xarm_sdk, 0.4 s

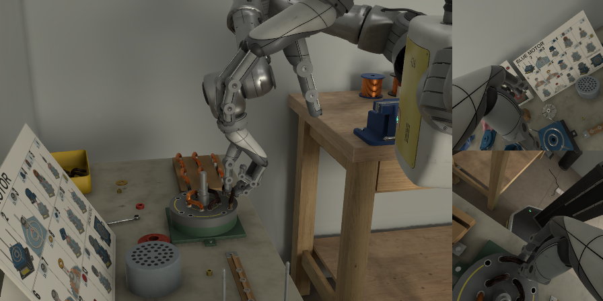R 468 -24 82, 34 13 -93, -88 -32 -36, 3, tips 17 39 134, 26 58 136, 6 59 135, -11 44 68. L 368 351 375, 0 0 -100, -92 -39 0, 104, tips 9 10 133, 25 -112 135, 6 -113 135, -11 -113 131. Base. Camera 321 1020 566, 15 -92 -35, -99 -16 0
right.set_servo_cartesian([468.5, -24.2, 81.9, -158.8, 0.1, -70.1])
right.set_gripper_position(28)
right.move_thumb(16.6, 39.0, 134.4)
right.move_index(25.7, 58.5, 135.9)
right.move_middle(6.4, 58.8, 134.7)
right.move_ring(-10.5, 43.5, 68.1)
left.set_servo_cartesian([367.9, 350.7, 374.5, 179.9, 0.0, -67.1])
left.set_gripper_position(850)
left.move_thumb(8.8, 9.9, 133.1)
left.move_index(24.9, -112.5, 134.8)
left.move_middle(6.5, -112.6, 135.3)
left.move_ring(-11.4, -113.3, 131.3)
base.move(0.0, 0.0, 0.0)

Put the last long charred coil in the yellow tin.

right.set_servo_cartesian([467.3, -23.9, 109.9, -158.9, 0.1, -70.1])
right.set_gripper_position(0)
right.move_thumb(18.3, 53.4, 129.7)
right.move_index(23.7, 50.5, 132.8)
right.move_middle(6.0, 54.1, 132.2)
right.move_ring(-10.5, 44.6, 63.0)
left.set_servo_cartesian([367.5, 350.7, 374.7, 179.9, 0.1, -67.1])
base.move(0.0, -0.1, 0.0)
